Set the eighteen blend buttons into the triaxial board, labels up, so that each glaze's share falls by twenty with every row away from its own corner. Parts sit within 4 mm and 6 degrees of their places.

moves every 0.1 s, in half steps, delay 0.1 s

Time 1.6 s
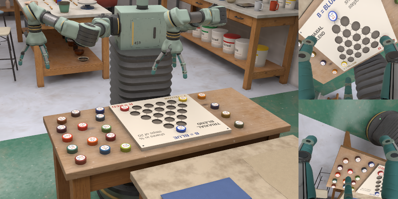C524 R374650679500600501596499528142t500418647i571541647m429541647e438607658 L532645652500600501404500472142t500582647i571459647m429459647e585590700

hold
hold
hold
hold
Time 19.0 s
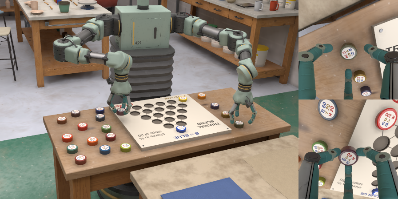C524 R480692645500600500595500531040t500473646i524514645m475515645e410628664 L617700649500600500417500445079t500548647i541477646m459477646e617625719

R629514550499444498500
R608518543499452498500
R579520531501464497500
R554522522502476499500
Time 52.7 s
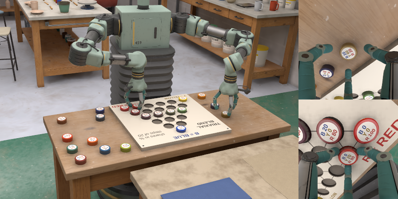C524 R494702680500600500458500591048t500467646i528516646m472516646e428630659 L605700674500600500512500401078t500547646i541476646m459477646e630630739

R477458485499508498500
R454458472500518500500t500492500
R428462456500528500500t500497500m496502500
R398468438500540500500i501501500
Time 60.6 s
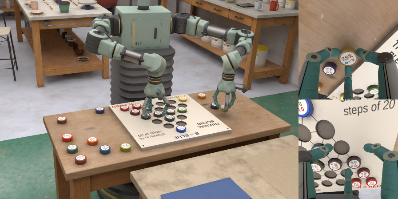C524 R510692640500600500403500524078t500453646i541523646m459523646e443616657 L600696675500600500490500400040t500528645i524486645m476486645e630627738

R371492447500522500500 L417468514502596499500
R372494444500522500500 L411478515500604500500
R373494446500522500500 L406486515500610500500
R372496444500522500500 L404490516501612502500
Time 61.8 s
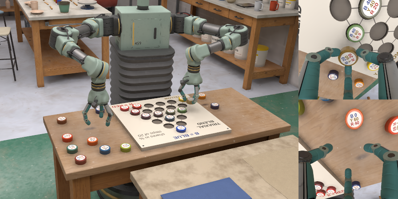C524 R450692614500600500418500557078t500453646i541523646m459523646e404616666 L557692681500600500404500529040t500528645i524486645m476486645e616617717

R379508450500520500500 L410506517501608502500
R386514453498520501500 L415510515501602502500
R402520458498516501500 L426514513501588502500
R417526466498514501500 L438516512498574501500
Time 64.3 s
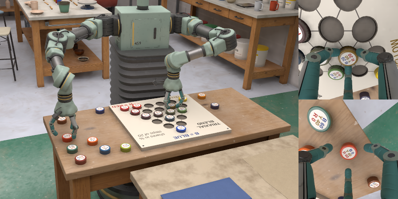C524 R423700603500600500428500569078t500453646i541523646m459523646e401622668 L537703684500600500458500591040t500528645i524486645m476486645e601620704

R502532504t500512500i490494500m510494500 L501496502t500501500i499500500m501500500
R502534504t500512500i490494500m510494500 Lt500501500i501499500m499499500
Rt500512500i490494500m510494500 L501494502t500502500i502499500m498499500
Rt500507500 L502486504t500503500i503498500m497498500
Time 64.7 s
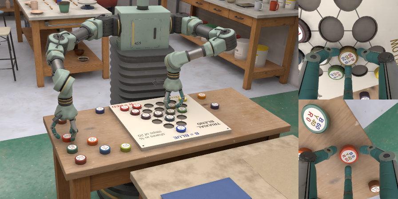C524 R423705602500600500428500569052t500467647i530517646m470517646e402625668 L537702684500600500458500591045t500530646i526484646m474485646e601620704

R502498504500500500500t500504499i494497499m506497499 L502474504t500508500i507496500m493496500
Rt500503500i498499500m502499500 L507466505t500515501i514493501m487492501
R502494504t500503499i497498499m503498499 L514460506500498500500t500513501m488493501
R502488504t500509497i490494496m510494496 L530462509500494500500i508496500
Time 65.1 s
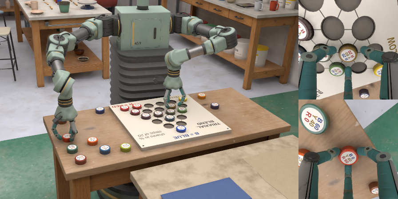C524 R423705602500600500428500570044t500471646i526515646m474515646e402625667 L538698684500600500458500591071t500544647i537479647m463478647e602617705

R503478505t500514495i482490493m517490493 L543464514500490500500t500503500
R508464512500496500500t500514495i481489492m519490492 L561472518500484500500i502499500m498499500
R517454520500490500500m518490492 L576476521500482500500t500501500
R532448535500482500500 L589482524500478500500
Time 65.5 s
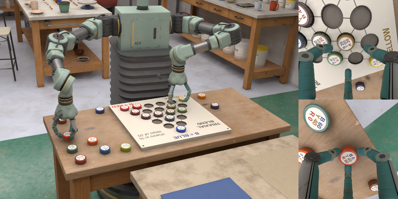C524 R423702603500600500427500568040t500473646i525514646m476514646e401622668 L546693686500600500452500588078t500547647i541477646m459476647e609613710

R549448551500472500500 L597488526500478500500
R571452572500460500500 L600492527500476500500
R587458590501452502500 L601494526500476500500
R603468604500442500500 L601496526500476500500
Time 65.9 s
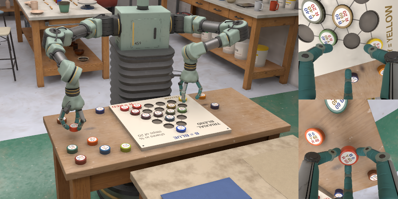C524 R433694612500600500416500554040t500473646i525514646m476514646e396617671 L561692690500600500441500581079t500547647i541477646m459476647e620612723

R611478614500438500500 L601498526500476500500
R617486617500434500500 L601500526500476500500
R618488619502434499500 L601504526500476500500
R618492619502434499500e542482476 L598510524500476500500
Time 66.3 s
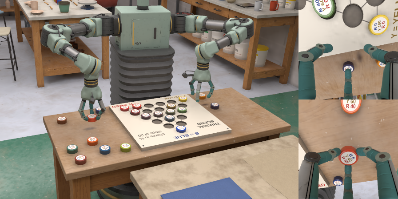C524 R451692630500600499402500522040t500473646i525514646m476514646e396614671 L577692694499600500431500572079t500547647i541477646m459476647e629612737

R617494617502434499500e551486472 L593516524500478500500
R617496617500434500500 L581522521499480498500
R615498618500434500500 L566528520499484498500
R616500620502434499500 L548532514501488497500
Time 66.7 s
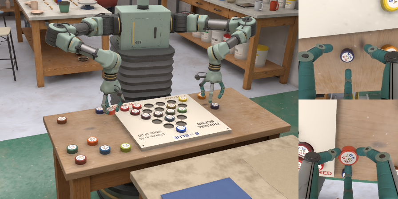C524 R469691648500600499401500486040t500473646i525514646m476514646e404612666 L591696697500600500423500564079t500547647i541477646m459476647e634614748

R615500618502434499500 L534532509500492500500
R615502618502434499500 L519524506
R614506617502434499500m518492492 L509514504500498500500
R612508616502436499500
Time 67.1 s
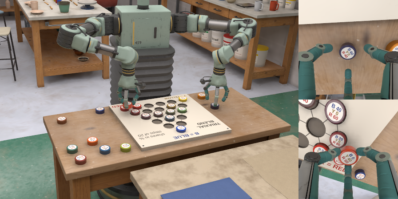C524 R488692666500600500412500452040t500473646i525514646m476514646e421612660 L595700698499600500421500561079t500547647i541477646m459476647e636616751

R605510608500438500500 L498498501
R592514595500446500500
R575516580500456500500
R555520559501468497500
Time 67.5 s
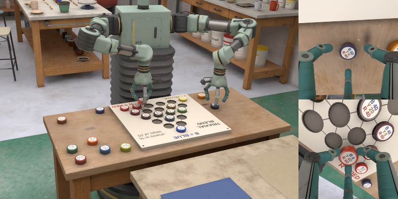C524 R504694682499600500432499427040t500473646i525514646m476514645e442613657 L596700698500600500421500561079t500547647i541477646m459476647e635616750

R537520542501478497500
R519522524
R506524512500494500500
R500524504
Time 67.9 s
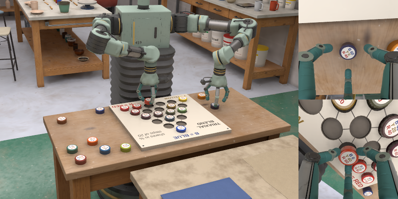C524 R509698687500600500439500421040t500473646i525514646m476514645e450616657 L596700698500600500421500561079t500547647i541477646m459476647e635616750

R497522504
R498518501
R498514501
R498508501
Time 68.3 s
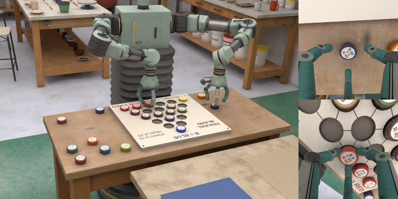C524 R509702687500600500439500421040t500473646i525514646m476514645e450619657 L596700698500600500421500561079t500547647i541477646m459476647e635616750

hold
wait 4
R496498500i481491492m517491493 L496496502
R493498499 L494496501
hold
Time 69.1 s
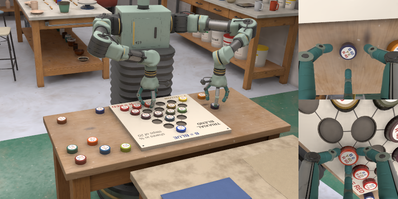C524 R509702687500600500439500421040t500473646i525514646m476514646e450619657 L596700698500600500421500561079t500547647i541477646m459476647e635616750

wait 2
Rt500512495i484491493m515493494
Rt500505498i493496498m506497498
Rt500499500i500501500m499500500
R496496500t500498500i501501500m498501500
R496486502t500498500i502502500m498502500
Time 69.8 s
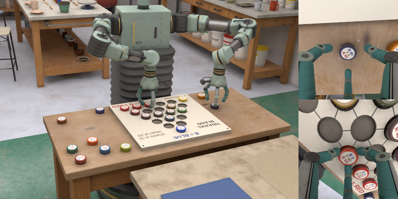C524 R508702687500600500439500421043t500471646i526515646m474514646e450619657 L595700698500600500421500561079t500547647i541477646m459476647e635616750

R496476502t500497500i503502500m497502500
R489464501t500489500i509505500m491506500
R479460498t500484500i513508500m487508500
R458460493m489507500
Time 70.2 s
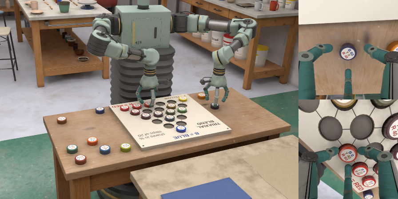C524 R508699686500600500439500421058t500462646i532518646m469518646e448616657 L595700698500600500421500561079t500547647i541477646m459476647e635616750

R436464486i507504500
R410470479
R389474472m498501500
R372480469500498500500
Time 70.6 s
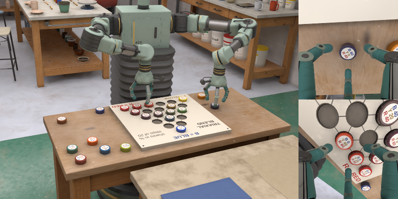C524 R498694684500600500439500421078t500453646i540524646m460523646e435611658 L595700698500600500421500561079t500547647i541477646m459476647e635616750

R361486466
R356494466
R356500464
R359508467
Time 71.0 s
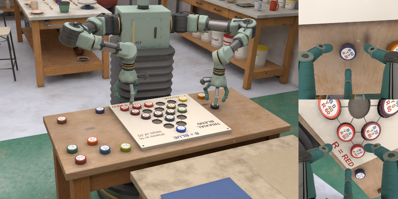C524 R480692679500600500440500420079t500453646i541524646m459524646e416609662 L595700698500600500421500561079t500547647i541477646m459476647e635616750

R366516468
R382524473
R403530478
R426534484
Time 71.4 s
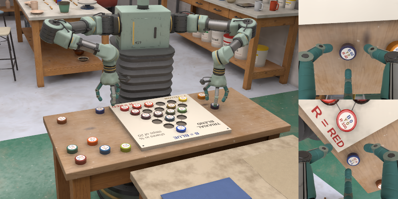C524 R456695673500600500440500420079t500453646i541524646m459524646e389610676 L595700698500600500421500561079t500547647i541477646m459476647e635616750

R450534490e461528529
R472526494e481526515
hold
hold
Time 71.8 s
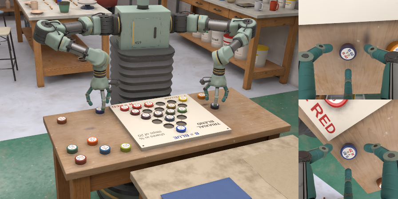C524 R448700672500600500440500420079t500453646i541524646m459524646e384614680 L595700698500600500421500561079t500547647i541477646m459476647e635616750

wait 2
R499496503
hold
R499508503t500508500i493496500m507496500
R500526504t500512500i490494500m510494500
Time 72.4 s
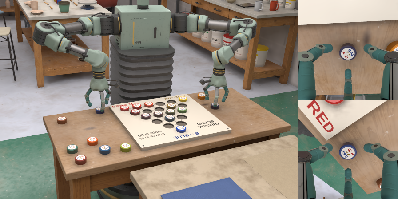C524 R448700671500600500440500420076t500454646i539523646m460523646e384615680 L595700698500600500421500561079t500547647i541477646m459476647e635616750

R500534504t500512500i490494500m510494500
R502526504t500512500i490494500m510494500
Rt500510500i491494500m510494500
R499504503t500503499i495497499m504498499
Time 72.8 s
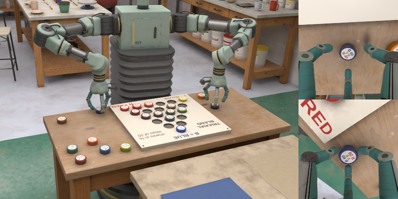C524 R448705671500600500440500420045t500470646i527515646m473516646e385617679 L595700697500600500421500561079t500547647i541477646m459476647e635616750

Rt500500501i498499500m501500500
Rt500504499i495497498m504498499
R499494503t500511497i488493496m512493496
R501484502t500516494i481489492m519489492
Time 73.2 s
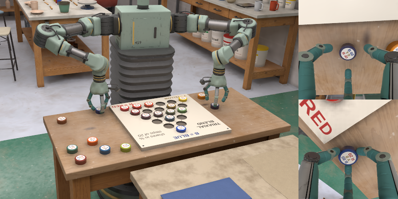C524 R448705672500600500440500420042t500471647i525514646m474515646e385617679 L595700698500600500421500561079t500547647i541477646m459476647e635616750

R504472500500502500500i481489492
R510460497500508500500
R521454493500522500500
R536450486500538500500
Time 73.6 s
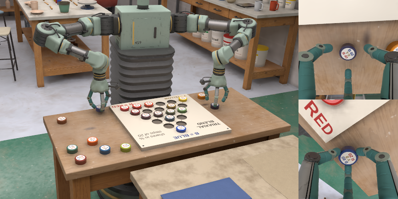C524 R449701671500600500437500422040t500473646i524514646m475514646e385615679 L595700697500600500421500561079t500547647i541477646m459476647e635616750

R553454480500556500500i482490492
R570456470500574500500
R584464466500588500500
R595474462500600500500
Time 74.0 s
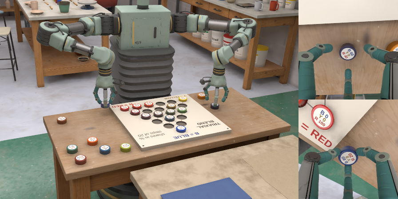C524 R457695667500600500417500444040t500473646i524514646m475514646e390613675 L595700698500600500421500561079t500547647i541477646m459476647e635616750

R601482461500606500500e597508443
R603488460499608498500
R604490457499610498500
R604494457499610498500
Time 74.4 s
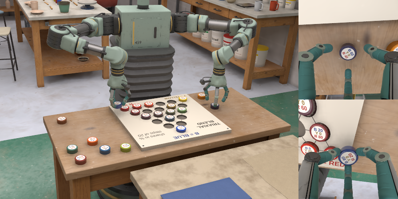C524 R475692660500600500400500504040t500473646i524514646m475514646e407615665 L595700697500600500421500561079t500547647i541477646m459476647e635616750

R604494457500610500500
R602496458500610500500
R602496458498610501500m519491492
R602498458498612501500
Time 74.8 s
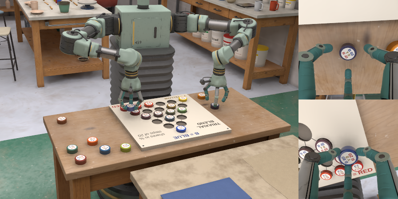C524 R491692653500600501420499560040t500473646i524514646m475514646e422619659 L595700697500600500421500561079t500547647i541477646m459476647e635616750

R605500459497612499500
R602502458499612498500
R602502458499610498500
R602504458499610498500
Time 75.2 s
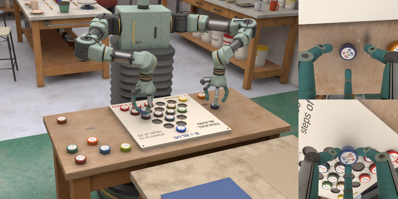C524 R506692647500600500461500592040t500473646i524514646m475514646e435623657 L595700698500600500421500561079t500547647i541477646m459476647e635616750

R601506459498608501500
R597508461498604501500
R587510464500594500500
R575514470499582498500
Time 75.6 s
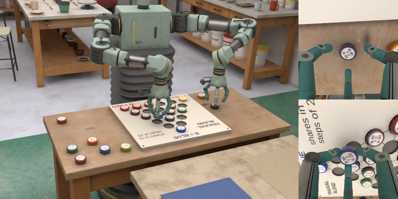C524 R524694639499600500525500597040t500473646i524514646m475514646e456628658 L595700698500600500421500561079t500547647i541477646m459476647e635616750

R556516478499564498500
R539518484497546499500
R522522491497528499500
R512522496
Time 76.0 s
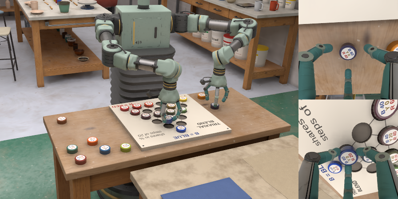C524 R532697635500600500552500585040t500473646i524514646m475514646e466632660 L595700698500600500421500561079t500547647i541477646m459476647e635616750

R502524499
R498522501500502500500
R498518501
R498514501
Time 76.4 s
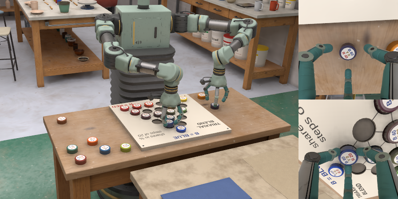C524 R532701635500600500555500584040t500473646i524514646m475514646e467634661 L595700698500600500421500561079t500547647i541477646m459476647e635616750

R498510501
hold
hold
R497498504
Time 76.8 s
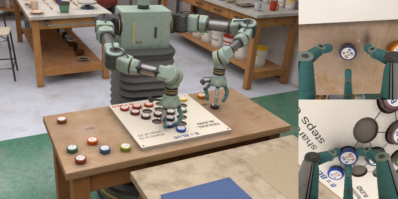C524 R533703635500600500555500584040t500473646i524514646m475514646e467635661 L595700698500600500421500561079t500547647i541477646m459476647e635616750

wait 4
Rt500507498i490495497m510495497
R496496502t500501500i499500500m501500500
Rt500498500i501501500m499501500
R496494502t500497500i502501500m498501500
R496486502t500497500i503501500m497502500
R496476502t500492500i507504500m493504500
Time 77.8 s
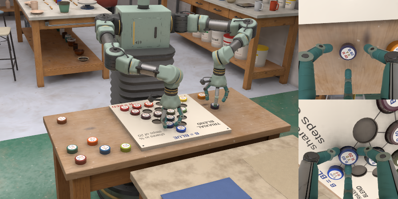C524 R533702635500600500555500584046t500469646i527515646m473516646e467635661 L595700698500600500421500561079t500547647i541477646m459476647e635616750

R487464497t500484500i514508500m486508500
R478460493t500486500
R458460484t500491500
R437464474m497502500
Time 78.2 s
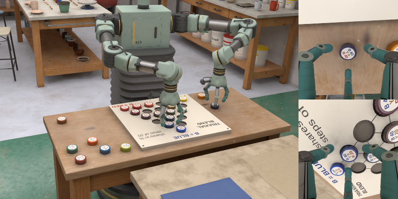C524 R531698634500600500555500584074t500455647i539522646m461523646e466632660 L595700698500600500421500561079t500547647i541477646m459476647e635616750

R410468461
R389472451
R372480444500498500500
R361484441
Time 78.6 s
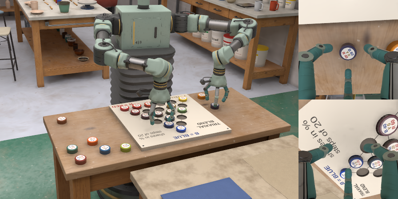C524 R515693627500600500555500584078t500453647i540523646m459524646e451628657 L595700698500600500421500561079t500547647i541477646m459476647e635616750

R358488438
R355492438
R354496436
R352498437
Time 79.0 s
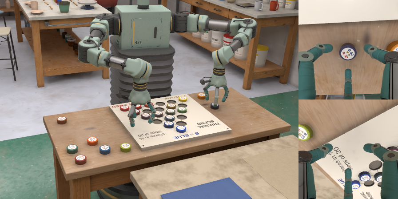C524 R493692617500600500554500584078t500453647i540523646m459524646e435626657 L595700698500600500421500561079t500547647i541477646m459476647e635616750

R354500436500498500500
R355504438
R361510439
R367516443
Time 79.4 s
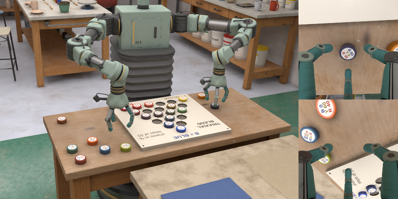C524 R470692607500600500553500585078t500453647i540523646m459524646e423625659 L595700698500600500421500561079t500547647i541477646m459476647e635616750

R384524450
R402530458
R428534470
R450534481
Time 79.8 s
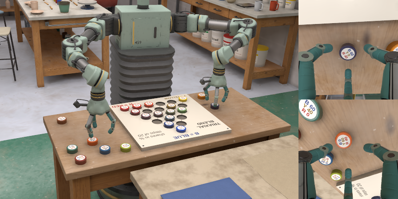C524 R454697599500600500553500585078t500453647i540523646m459524646e420627661 L595700697500600500421500561079t500547647i541477646m459476647e635616750

R471522492
R486512498
hold
hold
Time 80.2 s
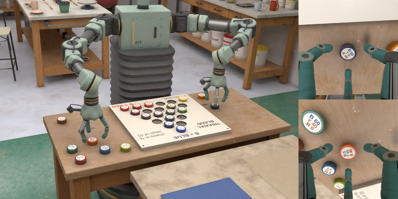C524 R450700598500600500553500585078t500453647i540523646m459524646e420629661 L595700697500600500421500561079t500547647i541477646m459476647e635616750

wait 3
R502496504
hold
hold
R502496504
hold
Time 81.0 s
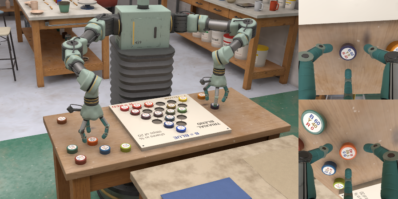C524 R450700598500600500553500585078t500453647i540523646m459524646e420629661 L595700697500600500421500561079t500547647i541477646m459476647e635616750

hold
hold
R497516504t500504500i496498500m504498500
R497532504t500512500i490494500m510494500
R497534504t500512500i490494500m510494500
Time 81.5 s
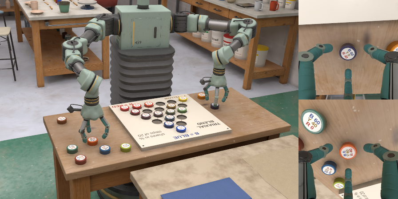C524 R450701598500600500553500585074t500455647i539522646m461523646e420630661 L595700698500600500421500561079t500547647i541477646m459476647e635616750

R499522503t500512500i490494500m510494500
Rt500511500i490494500m510494500
Rt500503499i496498499m503498499
Rt500507497i491495497m509495497
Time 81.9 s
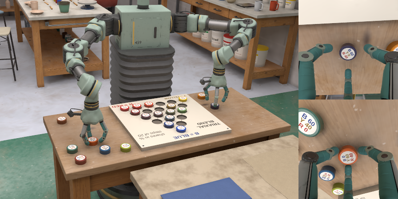C524 R450705598500600500553500585045t500470647i526515647m474515646e421632661 L595700697500600500421500561079t500547647i541477646m459476647e635616750

R499496503t500512495i485492494m514492494
R499488503t500514495i482490493m517490493
R500478504
R506464511500498500500i484490493
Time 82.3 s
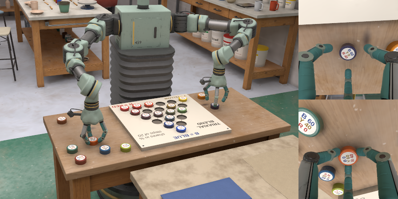C524 R450705598500600500553500585040t500472645i524514646m475514645e421631661 L595700697500600500421500561079t500547647i541477646m459476647e635616750

R512456523
R526450541500496500500
R539450559500496500500e471484506
R560452582500494500500
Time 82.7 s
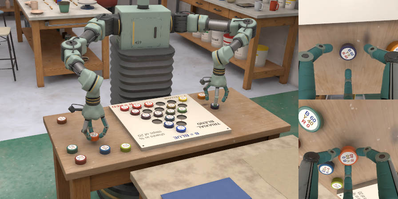C524 R453699601500600500552500585040t500472645i524514646m475514645e416628662 L595700697500600500421500561079t500547647i541477646m459476647e635616750

R573458602500492500500
R586468618500492500500
R593476628502490499500
R597486632502490499500
